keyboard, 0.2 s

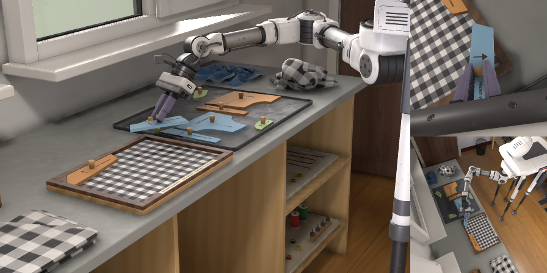R -144 575 1815, -50 77 -40, -62 0 78, 14. Base. Camera 670, -1 33 94, 100 3 0

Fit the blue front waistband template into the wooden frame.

> a26 f4 s22 q11 x14
